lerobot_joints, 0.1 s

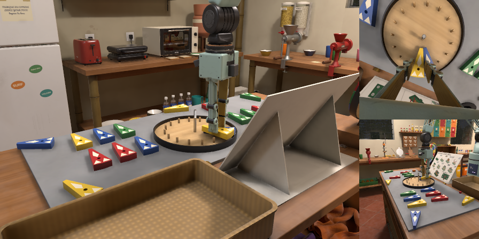R joints 5 46 118 -1 16 -23, 698 -62 75, 0 0 -100, 32 -95 0, 39. Torso joints 249. Base. Camera 6 592 431, 76 -55 -34, -59 -81 -1
{"j1.pos": 5.2, "j2.pos": 46.3, "j3.pos": 118.0, "j4.pos": -0.8, "j5.pos": 15.8, "j6.pos": -23.1, "grip.pos": 22, "t1.pos": 249.3, "forward.pos": 0.0, "left.pos": 0.0, "turn_left.pos": 0.0}

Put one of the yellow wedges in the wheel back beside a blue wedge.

{"j1.pos": 5.2, "j2.pos": 46.8, "j3.pos": 118.0, "j4.pos": -0.7, "j5.pos": 15.2, "j6.pos": -23.2, "grip.pos": 16, "t1.pos": 249.3, "forward.pos": 0.0, "left.pos": 0.0, "turn_left.pos": 0.0}
